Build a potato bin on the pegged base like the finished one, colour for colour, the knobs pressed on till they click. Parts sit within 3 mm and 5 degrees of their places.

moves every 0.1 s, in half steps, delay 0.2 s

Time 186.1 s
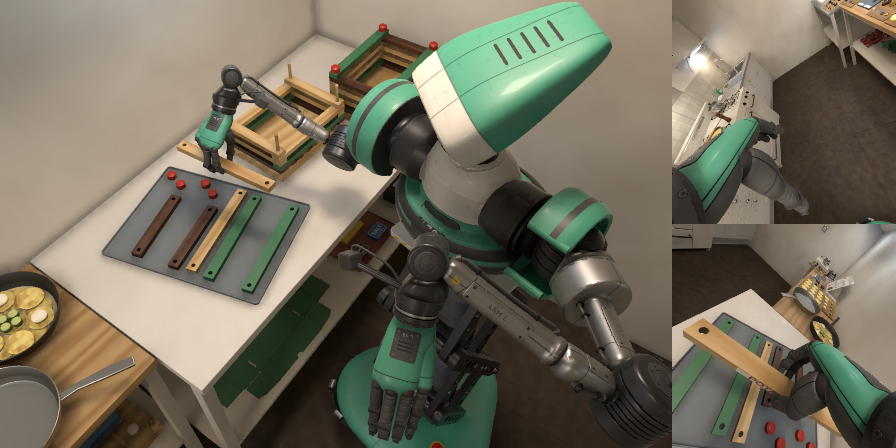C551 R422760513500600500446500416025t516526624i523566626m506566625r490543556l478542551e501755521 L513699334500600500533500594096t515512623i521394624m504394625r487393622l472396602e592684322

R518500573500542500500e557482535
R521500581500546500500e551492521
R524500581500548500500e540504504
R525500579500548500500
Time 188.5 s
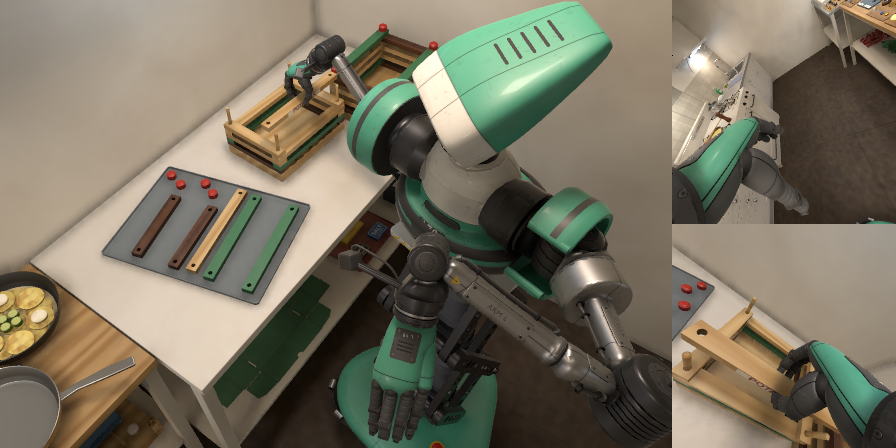C551 R468762580499600501422499563025t515526624i523566626m506566625r490543556l478542551e535761515 L513699334500600500533500594096t515512623i521394624m504394625r487393622l472396602e592684322

hold
Rt501514496l502498503
Rl502498502
Rl502498502
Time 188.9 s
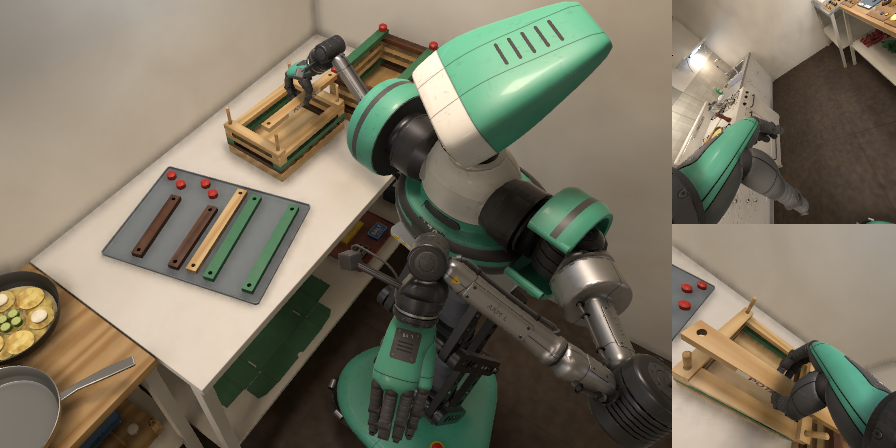C551 R468762580499600501422499563025t515526624i523566626m506566625r490543556l479540554e535761515 L514699334500600500533500594096t515512623i521394624m504394625r487393622l472396602e592684322

Rl502498503
hold
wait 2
R508498494
R516498488
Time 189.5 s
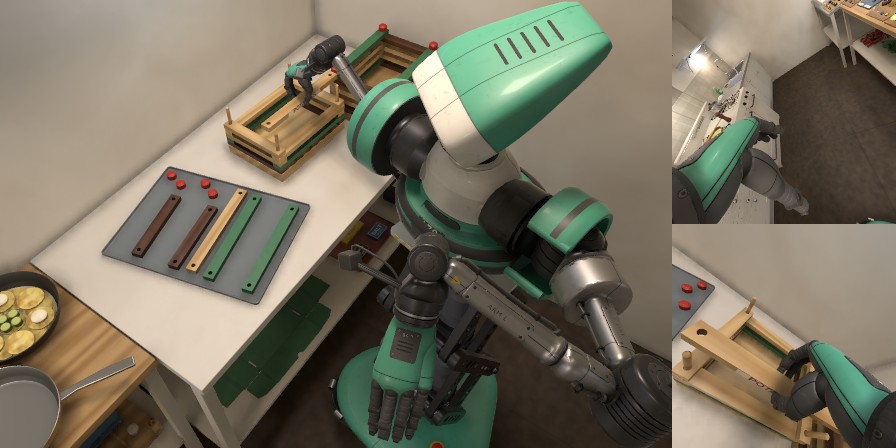C551 R468762580499600501422499563025t515526624i523566626m506566625r490543556l481537558e535761515 L513699334500600500533500594096t515512623i521394624m504394625r487393622l472396602e592684322

R520502483
R520506483
R514510488
R507510495
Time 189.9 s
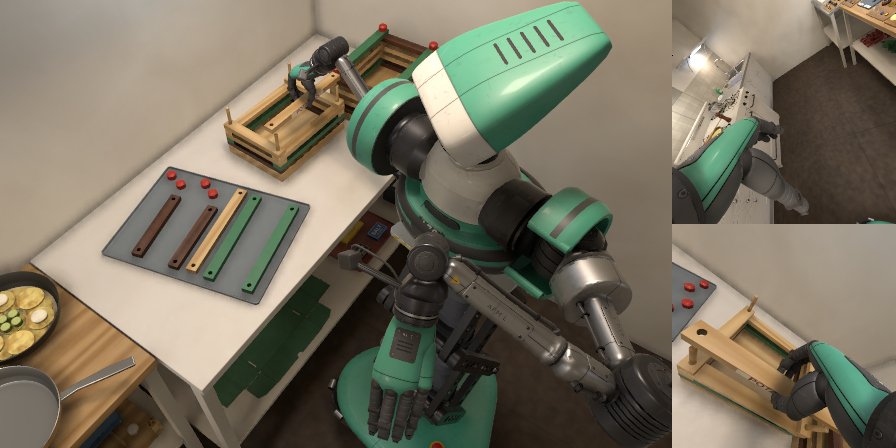C551 R471762578499600502422499563025t515526624i523566626m506566625r490543556l481537558e538762512 L513699334500600500533500594096t515512623i521394624m504394625r487393622l472396602e592684322

R501508499
R499508499
R497506500
R499504501
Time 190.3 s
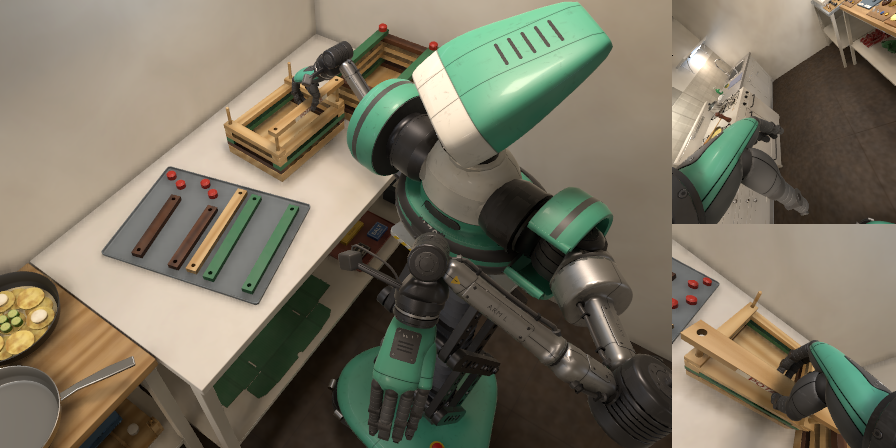C551 R473764577499600501422499563025t515526624i523566626m506566625r490543556l481537558e539763510 L513699334500600500533500594096t515512623i521394624m504394625r487393622l472396602e592684322

R501502501
R504504501
R504504498
hold
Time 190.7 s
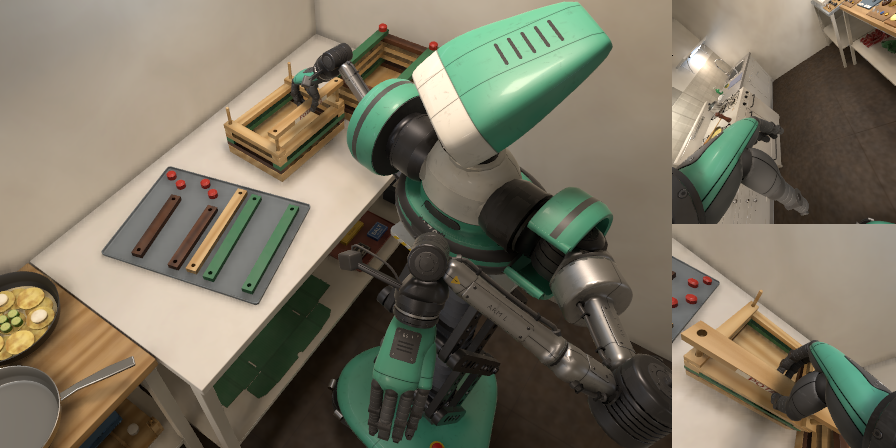C551 R472765577499600501422499563025t515526624i523566626m506566625r490543556l481537558e539763510 L514699334500600500533500594096t515512623i521394624m504394625r487393622l472396602e592684322

R499502499
hold
hold
hold
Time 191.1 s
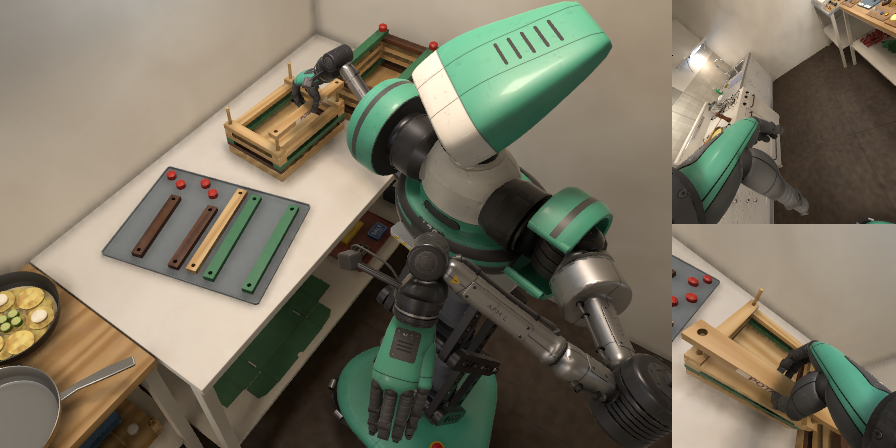C551 R473766577499600501422499563025t515526624i523566626m506566625r490543556l481537558e539763509 L513699334500600500533500594096t515512623i521394624m504394625r487393622l472396602e592684322

hold
R500514500
R500528500
R500544500
R500552500
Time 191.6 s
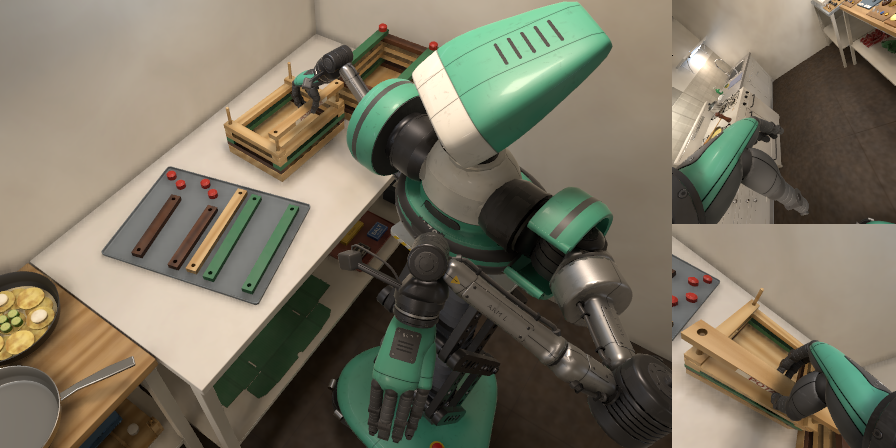C551 R473768577499600501422499563025t515526624i523566626m506566625r490543556l481537558e540763507 L513699334500600500533500594096t515512623i521394624m504394625r487393622l472396602e592684322

R500546500
R501534499
R501518499
R500504500
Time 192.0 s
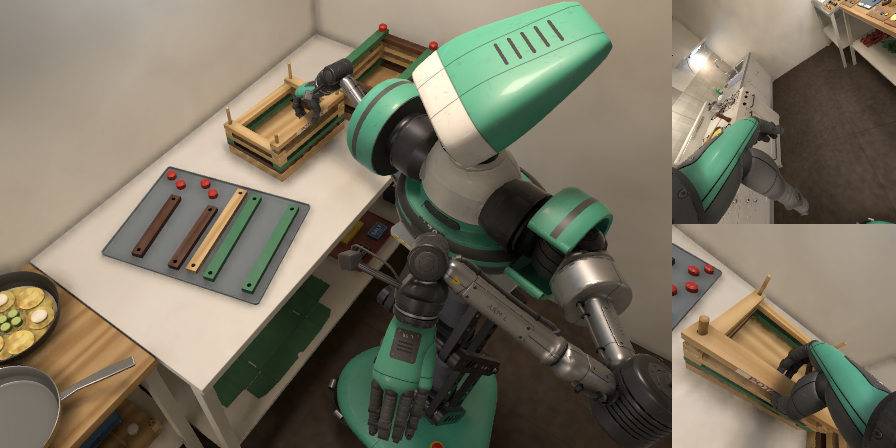C551 R473778577499600501422499563025t515526624i523566626m506566625r490543556l481537558e541765503 L513699334500600500533500594096t515512623i521394624m504394625r487393622l472396602e592684322

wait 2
Rt501511498i499494499m500495499l500499501
R500500500t500504499i500498499m500498499
Rt500499500i500501500m500501500l500501500
R500500500t500499500l500501499
